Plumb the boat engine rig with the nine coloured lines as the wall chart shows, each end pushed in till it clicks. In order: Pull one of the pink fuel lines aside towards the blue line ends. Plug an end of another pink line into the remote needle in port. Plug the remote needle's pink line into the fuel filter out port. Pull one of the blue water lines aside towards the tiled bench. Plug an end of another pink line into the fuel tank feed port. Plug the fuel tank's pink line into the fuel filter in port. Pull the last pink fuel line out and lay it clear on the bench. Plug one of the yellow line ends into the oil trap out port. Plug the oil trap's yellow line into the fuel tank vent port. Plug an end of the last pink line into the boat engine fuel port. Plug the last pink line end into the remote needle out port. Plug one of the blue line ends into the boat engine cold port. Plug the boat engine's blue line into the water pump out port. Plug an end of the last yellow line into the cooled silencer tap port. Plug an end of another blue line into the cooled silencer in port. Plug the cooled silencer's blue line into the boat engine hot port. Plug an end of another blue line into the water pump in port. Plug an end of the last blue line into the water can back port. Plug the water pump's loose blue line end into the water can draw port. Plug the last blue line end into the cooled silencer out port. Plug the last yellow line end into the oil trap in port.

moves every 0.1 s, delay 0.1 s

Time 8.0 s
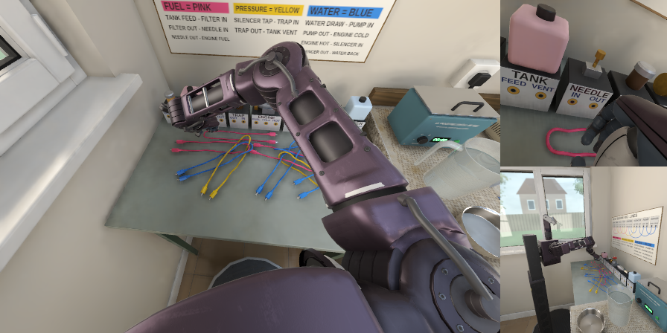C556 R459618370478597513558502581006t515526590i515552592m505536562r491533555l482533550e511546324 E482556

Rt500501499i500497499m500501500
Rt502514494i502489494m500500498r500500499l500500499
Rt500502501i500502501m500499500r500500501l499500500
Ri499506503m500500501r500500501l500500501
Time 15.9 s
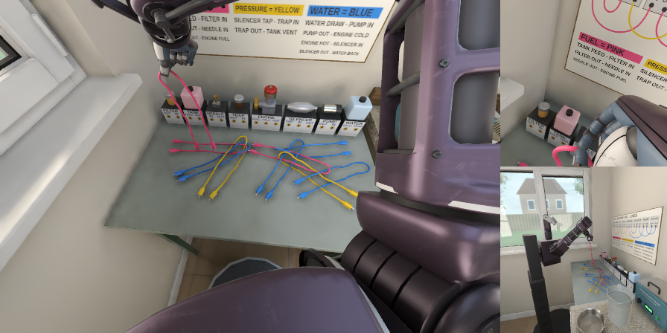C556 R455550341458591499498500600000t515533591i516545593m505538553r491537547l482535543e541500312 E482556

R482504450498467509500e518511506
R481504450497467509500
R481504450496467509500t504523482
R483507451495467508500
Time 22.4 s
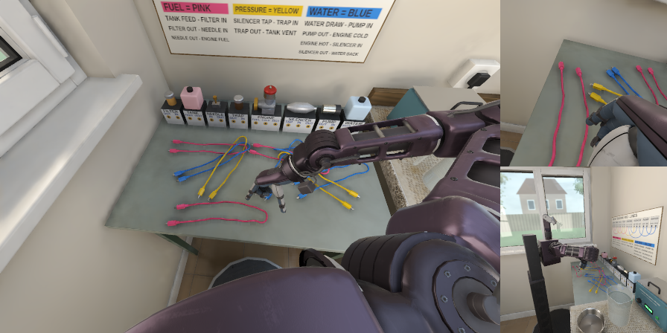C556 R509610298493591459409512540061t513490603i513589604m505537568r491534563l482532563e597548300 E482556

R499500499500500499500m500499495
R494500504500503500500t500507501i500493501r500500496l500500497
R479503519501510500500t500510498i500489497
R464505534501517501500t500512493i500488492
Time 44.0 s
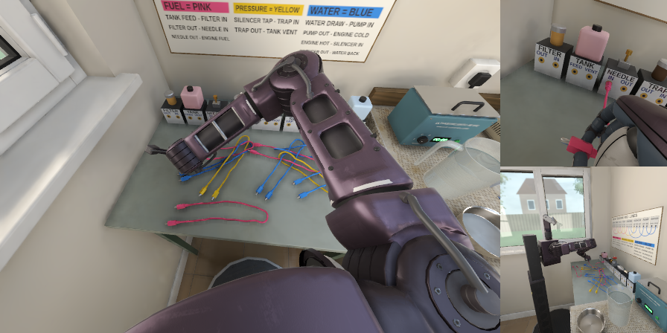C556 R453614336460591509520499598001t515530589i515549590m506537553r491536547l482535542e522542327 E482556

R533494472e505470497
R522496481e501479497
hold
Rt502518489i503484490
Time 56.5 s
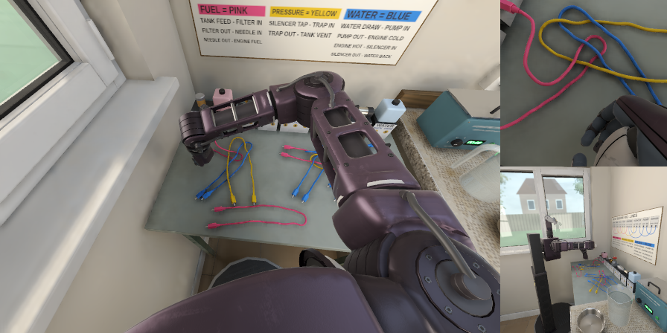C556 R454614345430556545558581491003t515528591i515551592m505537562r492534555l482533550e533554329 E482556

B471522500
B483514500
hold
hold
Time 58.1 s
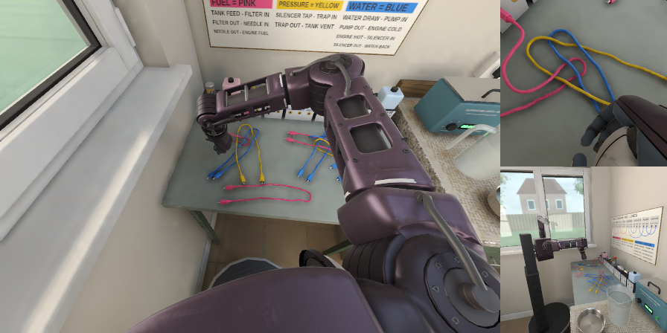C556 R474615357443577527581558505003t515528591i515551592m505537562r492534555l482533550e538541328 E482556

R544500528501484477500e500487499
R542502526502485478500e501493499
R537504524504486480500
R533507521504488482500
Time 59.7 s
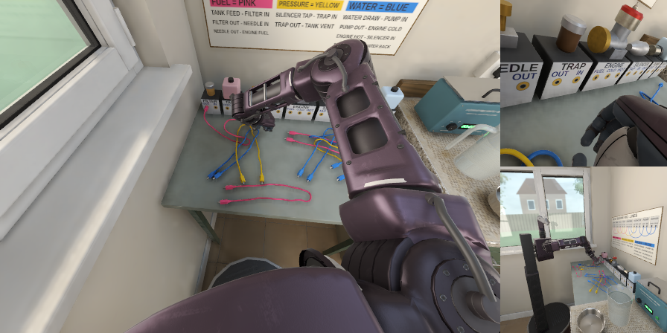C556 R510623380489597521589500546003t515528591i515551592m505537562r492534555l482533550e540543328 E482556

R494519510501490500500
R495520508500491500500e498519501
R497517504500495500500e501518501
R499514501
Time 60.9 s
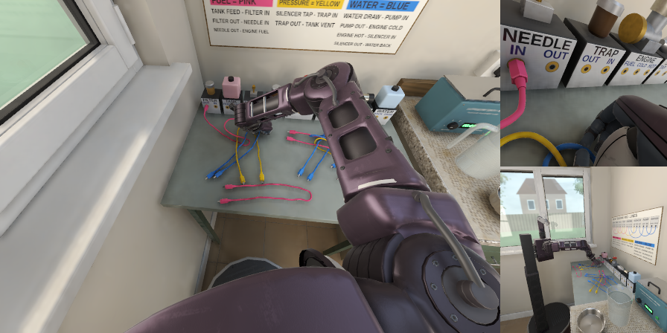C556 R508632384486597520583500556000t515532588i516545589m505537559r492534553l483533548e539551329 E482556

Rr500500498l500500498
Rt504520488m500500497r500500498l500500498
Ri504483488r500500498
Rm500500498r500500498l500500498
Rt504520487m500500498r500500498
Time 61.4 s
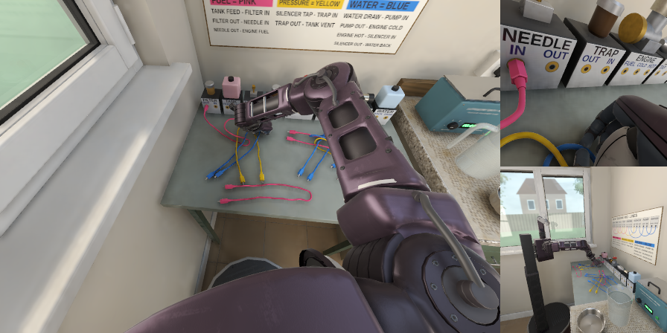C556 R508632384486597520583500556000t514532589i516545590m506537555r492534549l482533545e539551329 E482556

Rr500501498l500501498
R500497499m500501498
R500492499
R500485499i504482487r499501499l500501499
R500479499t503517490i503485491
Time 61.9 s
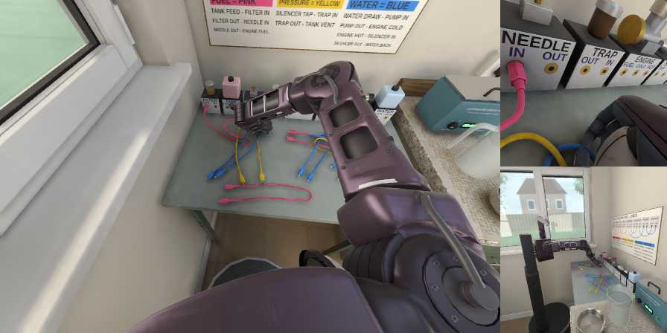C556 R508631384486597520583500556000t514533589i516545590m506538553r492535548l482534543e539550329 E482556

R500473499t502513493i502489494m500500499
R499471499t502510495i502491495r500501499
R499479499
Ri502491495m500500501
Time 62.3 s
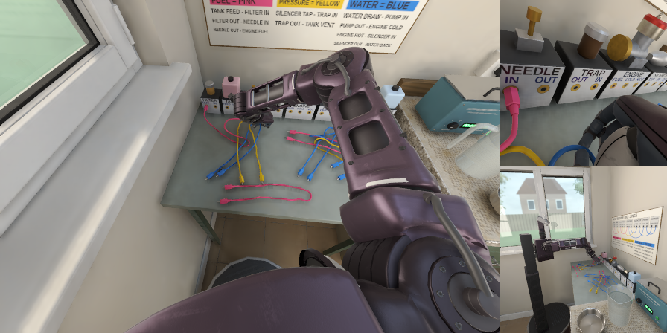C556 R508620384486597520583500556000t514532590i516546591m506538552r491536547l482535542e542543328 E482556

hold
hold
R506480492507493505500
R512460485513486510500
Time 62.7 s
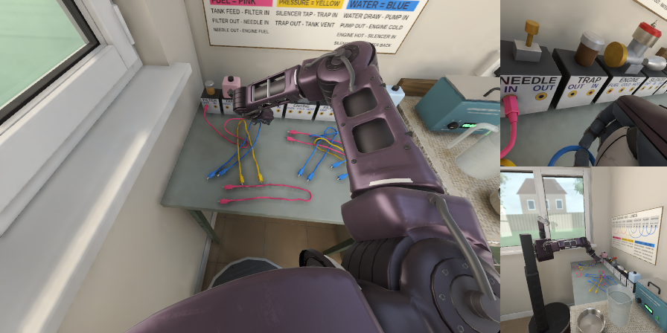C556 R508619384486597520582500557000t514532590i516546591m506538553r492536546l482535542e545541328 E482556

R516448480515483513500t502512494i502490494
R515449480514483513500t503514492i503488492e568486474
R513450483512485512500t503516491i503486491e563495471
R512451485510488511500t503518489i503484489e551492470
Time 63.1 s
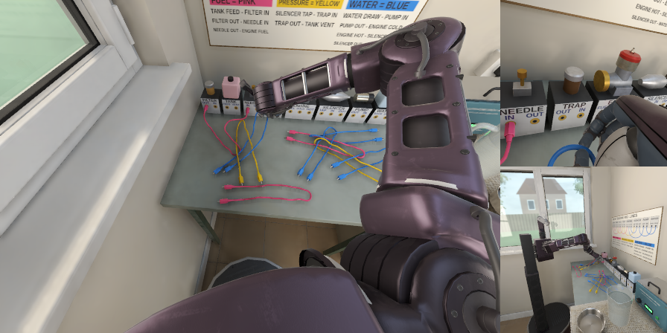C556 R513599377464587533568500574000t514532590i516546591m506538553r492536546l482535542e571533319 E482556

R511452486507491509500t504520487i504483488e538488472
R510454487505494506500t504521485i504481485e531488474
R509456488502497503500
R508457489501498501500
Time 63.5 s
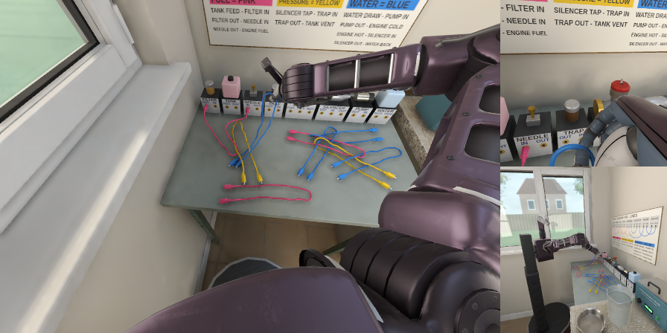C556 R517582373451580536560500580000t514533590i516546591m506538553r492536546l482535542e582529310 E482556

R507457489
R508457490
R508457490
R508457490e508488485
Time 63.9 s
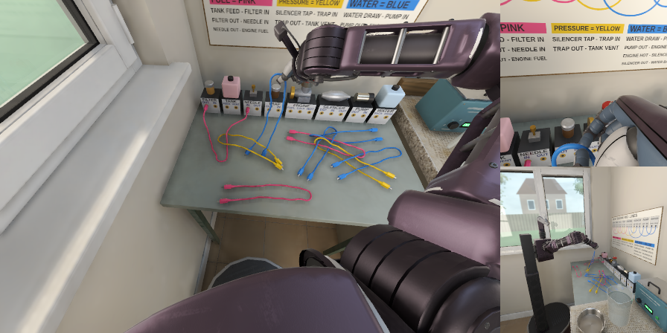C556 R521565369450579536558500581000t514533590i516546591m506538553r492536546l482535542e589525303 E482556

R507457489e506487486
R507460490
R504474493
R501489497
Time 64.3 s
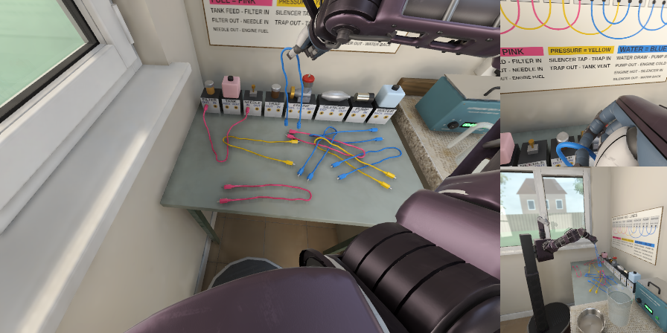C556 R524548365450579536558500581000t514533590i516546591m506538553r492536546l482535542e592520298 E482556

hold
Rt503517489i503484489
Rt502513492i502488492m500500499
Rt502510495i502490495
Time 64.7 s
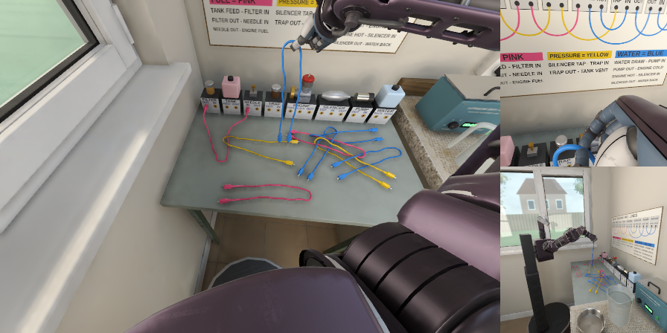C556 R524545364450579536558500581000t514533590i516546591m506538553r492536546l482535542e592520297 E482556

hold
R499500500t502510494
Rt502511494m500500501
hold
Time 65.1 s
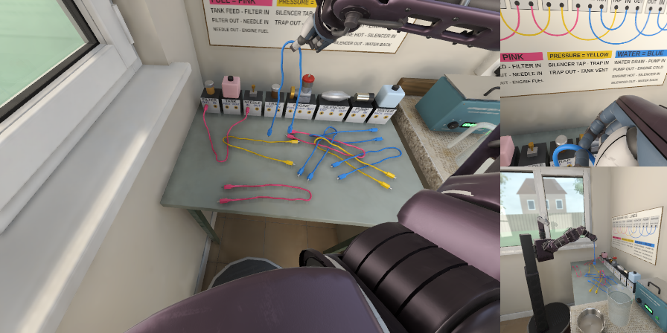C556 R524546364450579536558500581000t514533590i516546591m506538552r492536546l482535542e592520297 E482556

hold
B500500497
B500500486
B499500470
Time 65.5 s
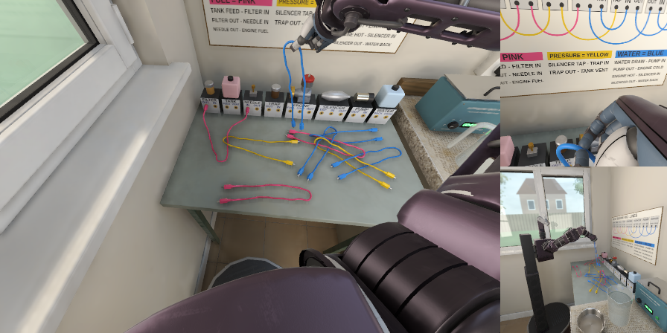C556 R524546364450579536558500581000t514533590i516546591m506538553r492536546l482535542e592520296 E482556

B498501455
B497501443
B497501434
B497501430
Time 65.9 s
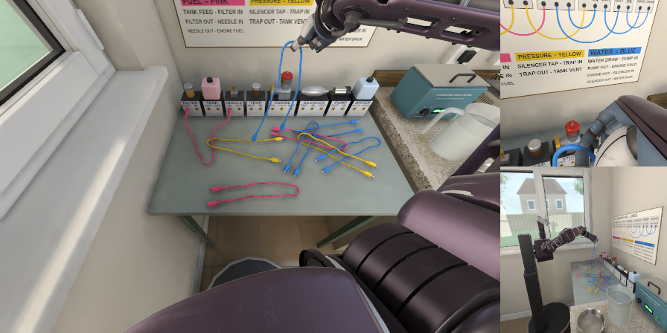C556 R524546364450579536558500581000t514533590i516546591m506538553r492536546l482535542e594520295 E482556

B497501431
B497501438
B498501447
B498501459
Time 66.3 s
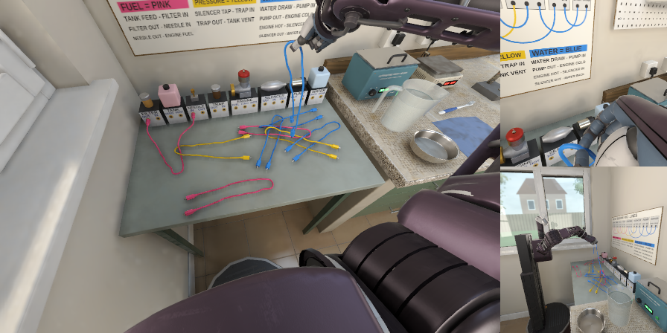C556 R524546364450579536558500581000t514533590i516546591m506538553r492536546l482535542e593520296 E482556

B499500475
hold
hold
hold
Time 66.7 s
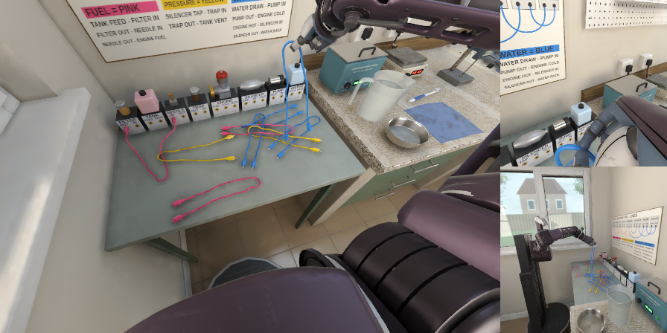C556 R524546364450579536558500581000t514533590i516546591m506538553r492536546l482535542e591520298 E482556

hold
hold
hold
hold
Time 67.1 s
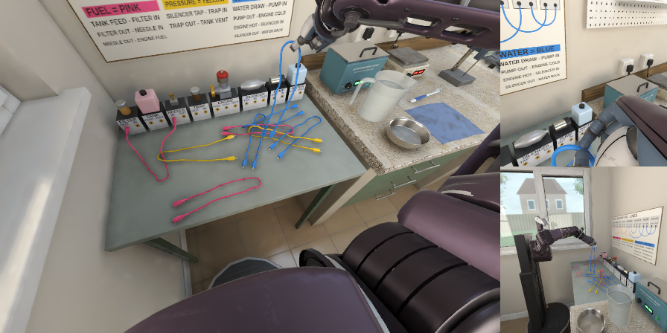C556 R524546364450579536558500581000t514533590i516546591m506538553r492536546l482535542e592520297 E482556

hold
R497503481489500508500
R495507463478500516500
R495509453472501520500t502512493i502489493
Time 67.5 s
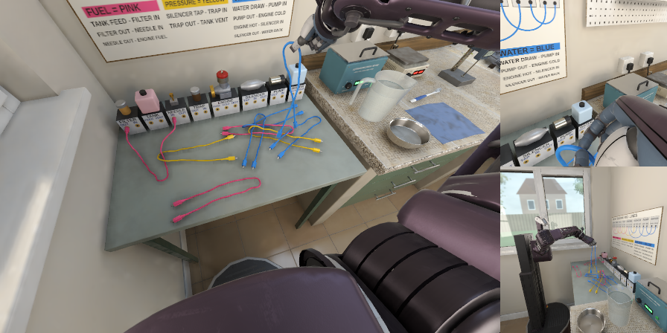C556 R524547360445578529558511581000t514533590i516546591m506538553r492536546l482535542e594521295 E482556

R495509452472501520500t503514491i503487491
R495511452471500521500t503516490i503485490
R497514454472500521500t503518488i503483488
R508524464476500517500t504520486i504482486
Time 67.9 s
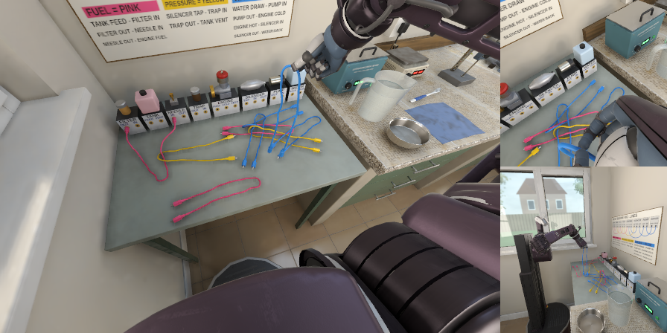C556 R522550341424565502549555567000t514533590i516546591m506538553r492536546l482535542e600529291 E482556

R519533476481500513500t504522484i504480484
R528539491488500508500
R532540501494499504500
R533540508i504480484
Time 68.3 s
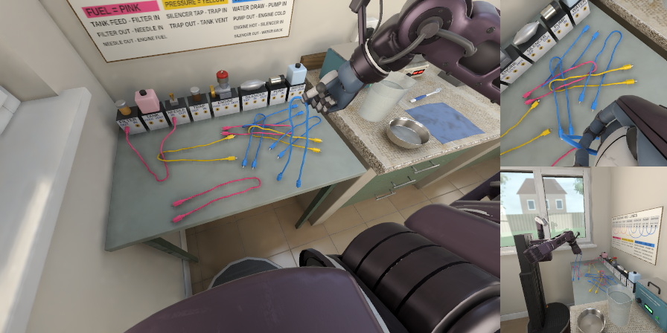C556 R528561332415551489539575553000t514533590i516546591m506538553r492536546l482535542e606542284 E482556

R533540510
R532539510
R532538510501500498500e505512483
R531535510502499496500
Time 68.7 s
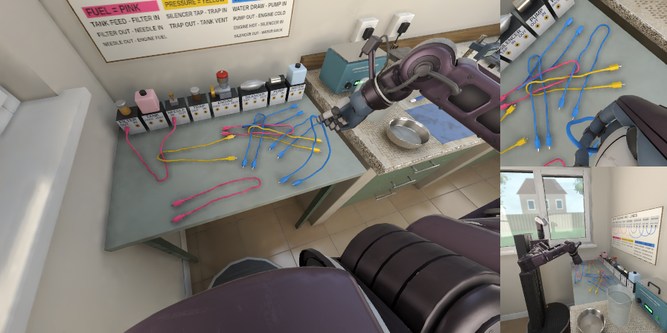C556 R541577336414550487537577552000t514533590i516546591m506538553r492536546l482535542e610553276 E482556

R530533510503498494500
R527530509505497492500
R525527508506497490500
R523525507507496489500
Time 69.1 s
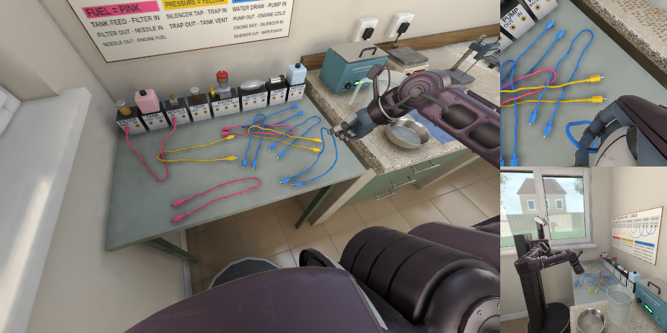C556 R554591340418556487541572556000t514533590i516546591m506538553r492536546l482535542e611555271 E482556

R522523507507495487500
R521523507507495486500
R521522507508496485500
R520522507508496485500
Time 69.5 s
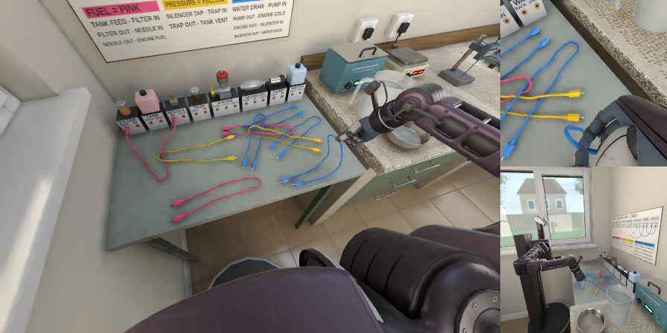C556 R564601343430570488548559565000t514533590i516546591m506538553r492536546l482535542e611556270 E482556

R520522507508496485500
R520522507507496485500
R520522506507497485500
R520522506507498485500t504520486i504481486
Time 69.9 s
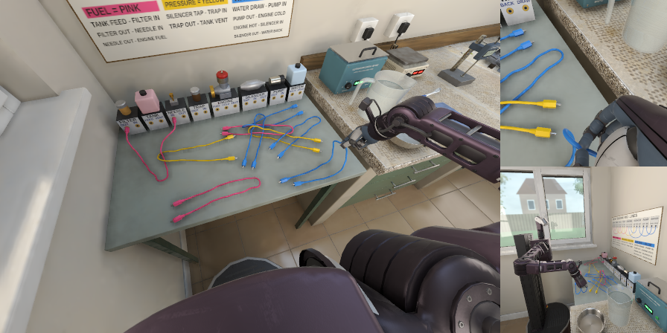C556 R573611346446584493554541574000t514533590i516546591m506538553r492536546l482535542e611555270 E482556

R520523506507498485500t503517489i503484489
R520523506507498485500t504519487i504483487e500494505
R519521506507498485500t504521485i504481485e499493507
R512513504505499490500t504519487i504483487e499495506
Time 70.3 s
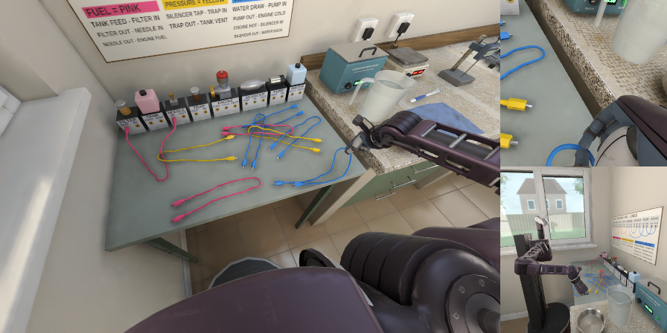C556 R582620349464593500558522578000t514533590i516546591m506538553r492536546l482535542e611554271 E482556

Rt503515491i503486491m500500499
R499500500t502511494i502490494
hold
Rt502511494
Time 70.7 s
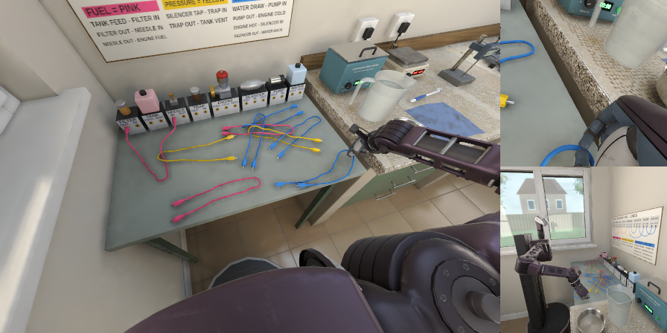C556 R585624350472596504559514580000t514533590i516546591m506538552r492536546l482535542e611553272 E482556

Rt502510495i502491496m500500501
Rt502503503i500501507m500497510r500500503l500500501
Rt500485513i499521515m498505534r500495523l502495509
Rt499466513i501538512m498533549r498515549l502498532
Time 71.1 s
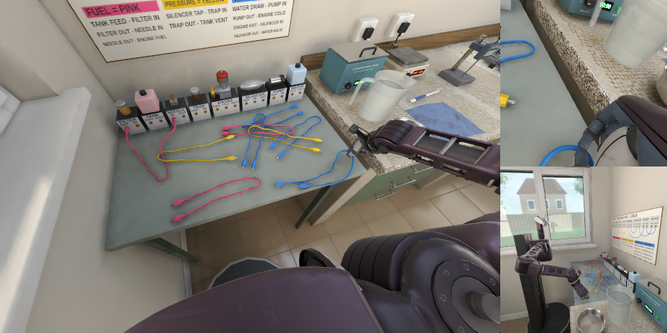C556 R585624350472596504559514580000t514532592i516546594m506537555r492536547l482535543e611553272 E482556

Rt497462507i503537503m497547540r495547551l498523546
Rt499473500i503520498m499542517r498557530l490554533
Rt500486498m501521503r500539506l493554509
Rt500494499i500503500m501512500l498527497
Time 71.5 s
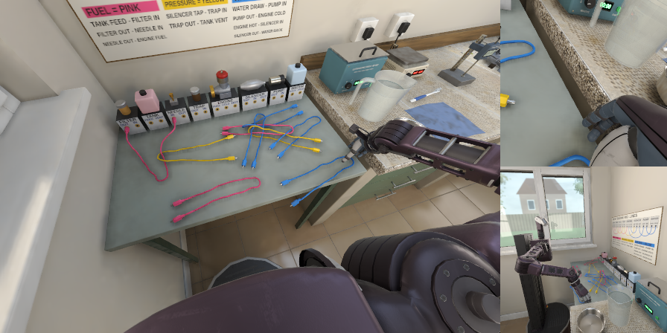C556 R585624350472596504559514580078t513493604i518587605m503581606r489581604l477568592e611553272 E482556

Rr501506498l501509496
R500496499i500501500r500503499l501504498
R500484500
R499472500m500501499
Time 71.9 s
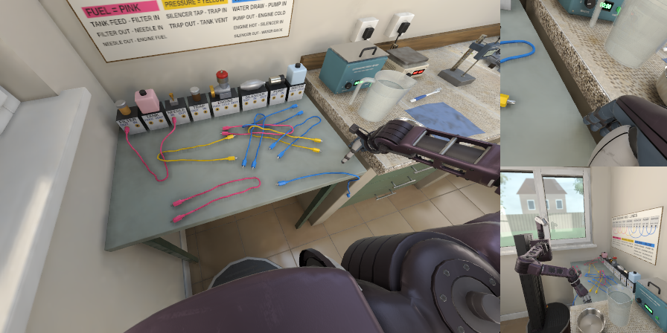C556 R585623350472596503559514580081t513490603i518588605m504589606r490590602l477586587e611553271 E482556

R499466500
R499469499
R499481499
R499493500
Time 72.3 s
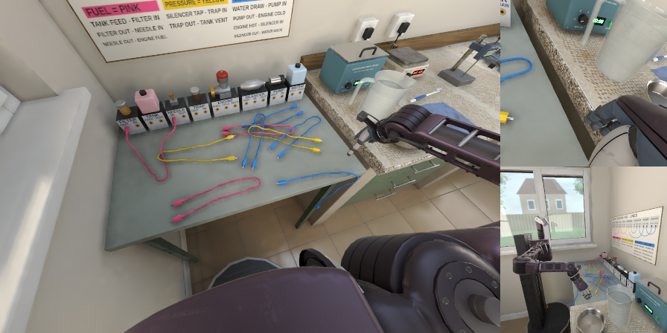C556 R586611350472596504559514580081t513490603i518589604m504590605r489590602l477588586e612553268 E482556

hold
hold
hold
Rm500499500
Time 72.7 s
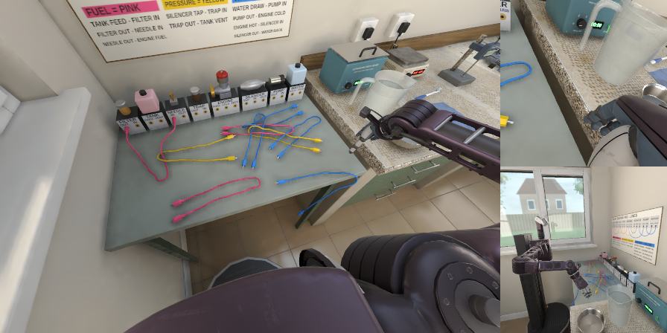C556 R586610350472596504559514580081t513490603i518589604m504590605r489590602l477588586e612553268 E482556

Ri498500500m500487500r500493501l500499501
Ri497500500m500460488r500472498l501483506
Ri496500500m501454471r501450478l504457499
Ri497500500m502466461r502455458l506449476
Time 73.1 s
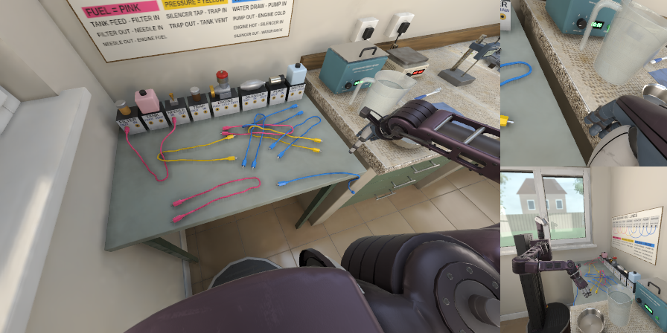C556 R586610350472596504559514580072t513490603i515589604m503560599r490569602l477576591e612553268 E482556

Rm502486471r500476461l504467460
Rr501494477l501490469
hold
Rr501500496l501500498
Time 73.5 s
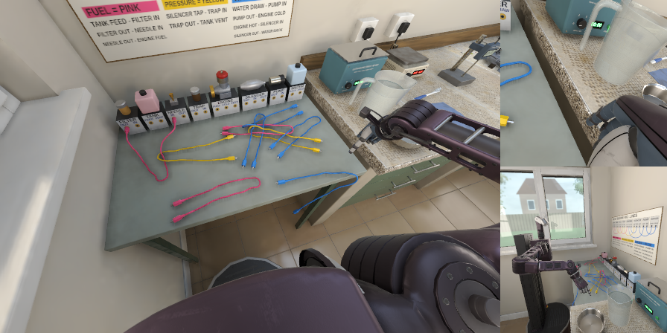C556 R586610350472596504559514580060t513490603i513589604m505537563r491533558l482533554e612553268 E482556

R498501496501495499500t500507501i499493501m500500499l501500497
R497505486503483498500t500511498i499489497
R495510477505472497500t500512494i500486490l500500498e504508470
R495514472506466498500t500512488i501488487
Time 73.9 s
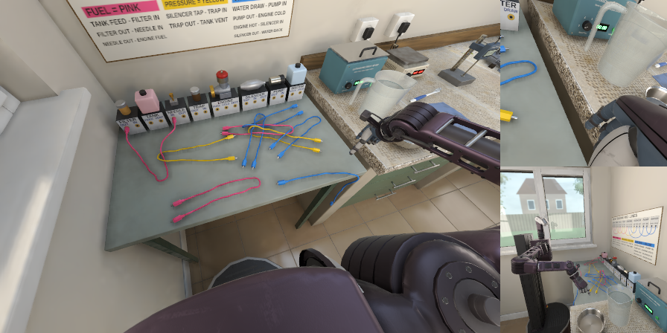C556 R585611348473596502551512585050t513497604i512581605m506537562r492534555l482533551e612553265 E482556

R494518472506465498500t500511489i501490491
R495522472506465499500t501511493i501490496
R495520477506470500500t501510497i501490499e501496484
R498512488504483500500t501509499i501488500e500500493
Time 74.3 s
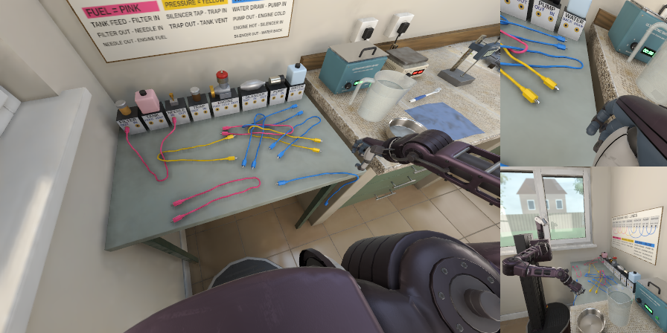C556 R583618337476597498507504600027t513512592i514565592m506537562r492534555l482533550e613554254 E482556

Rt501510499i501489500
Ri501495500
Rt500505500i500497500
Rt500501500i500498499
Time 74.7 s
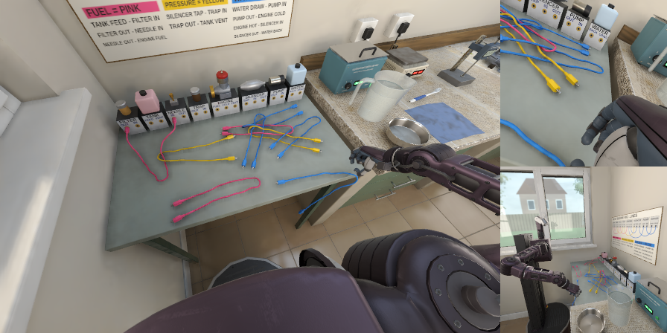C556 R583621334476597498492500600009t514523591i515553592m506537562r492534555l482533550e613554252 E482556

Rt500502498i502491496m500500499r500500499l500500499
Rt500502500i500499500m499500500r499500500l500501500
Rt500503499i500498500l500501500
Rt501511495i501492496m500500498r500501498l500500499
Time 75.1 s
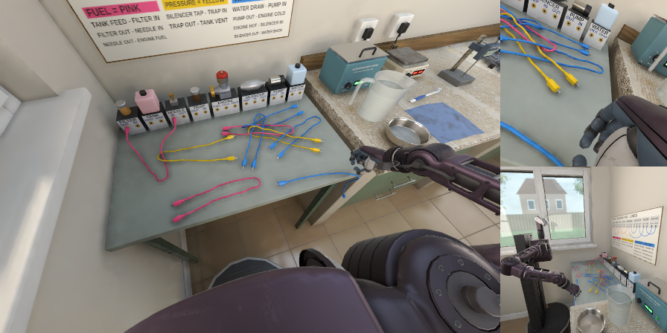C556 R583621334476597498492500600003t514527590i516548591m505537562r492533555l482533550e613554252 E482556

Rt500501501i499502501m500500501r500500501l500499500
Rt500498502i499505502m500500501r500500501
hold
hold
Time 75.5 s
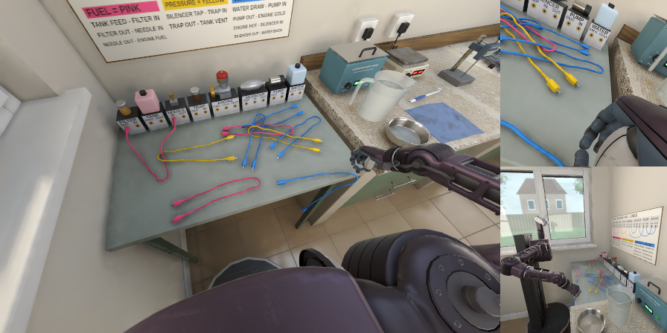C556 R583621334476597498492500600001t515529590i515549591m505537562r491534555l482532550e613554252 E482556

hold
hold
hold
hold
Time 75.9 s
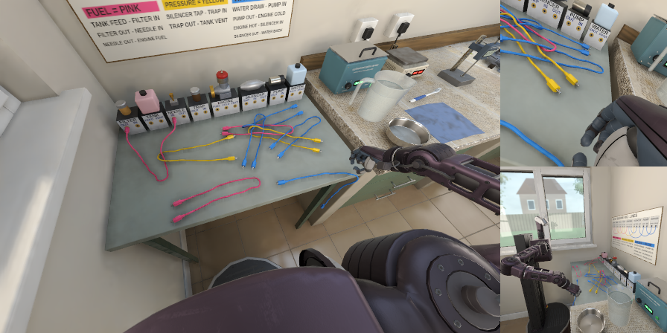C556 R583621334476597498492500600003t515528591i515551592m505537562r491534556l482532550e613554252 E482556

hold
hold
hold
hold
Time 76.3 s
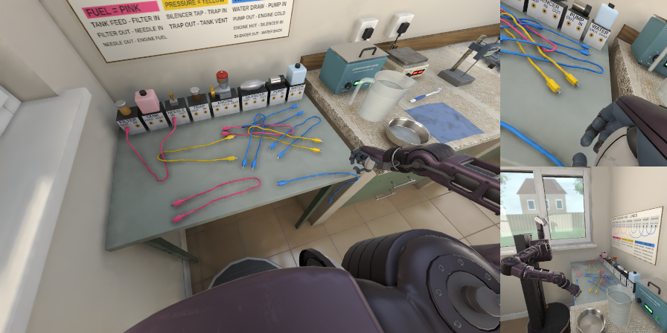C556 R583621334476597498492500600003t515528591i515551592m505537562r491534556l482532550e613554252 E482556

hold
hold
hold
hold
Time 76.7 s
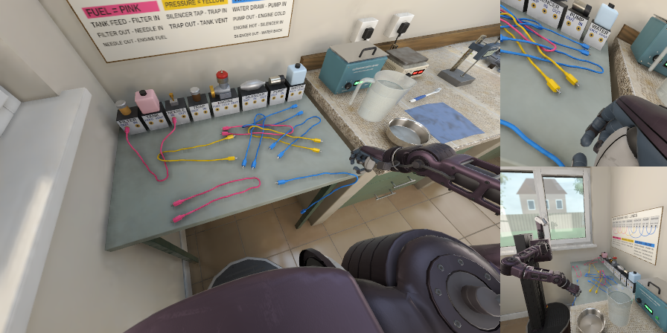C556 R583621334476597498492500600003t515528591i515551592m505537562r491534556l482532550e613554252 E482556

hold
hold
hold
hold
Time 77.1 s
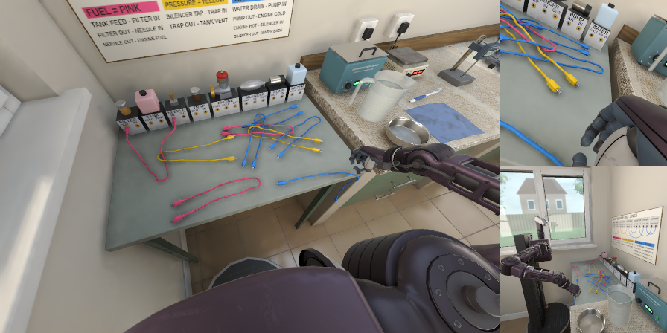C556 R583621334476597498492500600003t515528591i515551592m505537562r491534556l482532550e613554252 E482556

hold
hold
hold
hold
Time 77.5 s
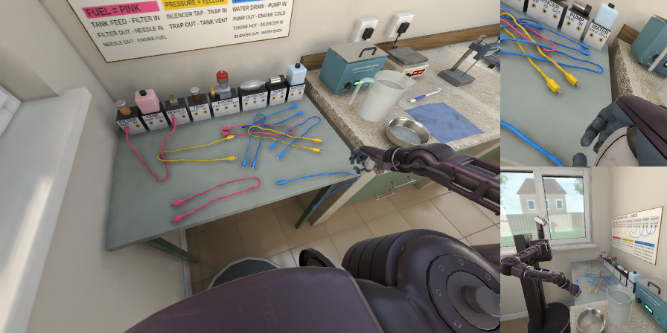C556 R583621334476597498492500600003t515528591i515551592m505537562r491534556l482532550e613554252 E482556

hold
hold
hold
hold
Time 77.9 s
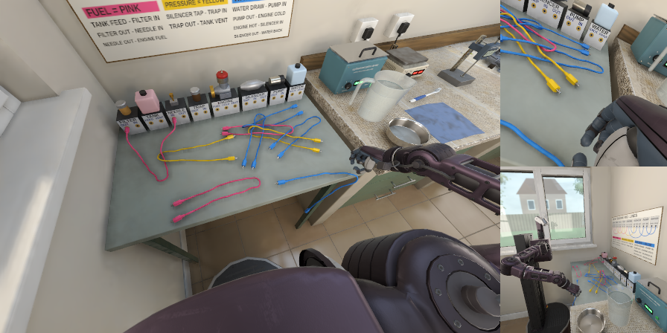C556 R583621334476597498492500600003t515528591i515551592m505537562r491534556l482532550e613554252 E482556

R492509499500505500500
R485518498500509500500
R483521498500509500500
R488518499501507500500
